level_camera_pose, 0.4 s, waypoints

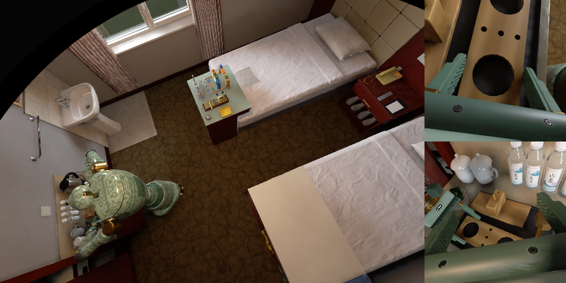R -1387 1591 -23, -51 46 -73, -82 0 57, 110. L -1338 1781 -152, -26 71 66, 93 0 37, 79. Base. Camera 1810, -11 94 31, 99 11 0
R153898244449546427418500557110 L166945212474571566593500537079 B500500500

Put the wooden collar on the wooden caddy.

R154898244 L166935212473570566593500538068
